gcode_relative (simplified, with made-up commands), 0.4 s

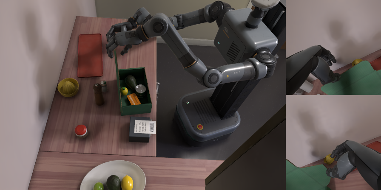R 718 -203 198, 51 78 -35, 84 -54 0, 37, tips 17 20 124, 26 73 125, 6 73 125, -15 73 121. L 759 16 360, 34 -6 -94, -93 14 -35, 36, tips 17 -21 124, 26 -73 125, 6 -73 125, -15 -74 121. Base. Camera 924 726 1135, -22 -50 -84, -95 32 5

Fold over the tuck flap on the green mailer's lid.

T1 G91 G1 X2.7 Y0.9 Z0.7 A0.8 B0.2 C0.0 S36.0
T2 G91 G1 X0.6 Y-0.6 Z-0.6 A0.5 B0.1 C-0.2 S36.0
